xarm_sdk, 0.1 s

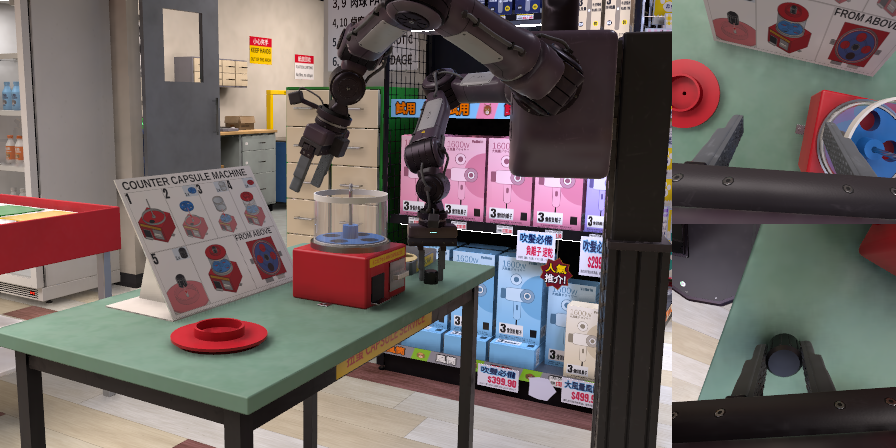R 314 -138 19, 0 0 -100, 96 26 0, 33. L 520 173 261, 40 -7 -91, -16 -99 0, 80. Base. Camera 66 1577 420, 27 -95 -16, -96 -27 1
right.set_servo_cartesian([314.5, -138.3, 18.6, -179.8, 0.2, 105.3])
right.set_gripper_position(253)
left.set_servo_cartesian([519.9, 172.9, 261.4, 179.8, -24.1, -9.0])
left.set_gripper_position(620)
base.move(0.0, 0.0, 0.0)

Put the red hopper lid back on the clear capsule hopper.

right.set_servo_cartesian([314.7, -138.0, 18.1, -179.7, 0.1, 105.3])
right.set_gripper_position(192)
left.set_servo_cartesian([534.0, 219.2, 241.5, 180.0, -24.5, -4.1])
left.set_gripper_position(850)
base.move(0.0, 0.1, 0.0)
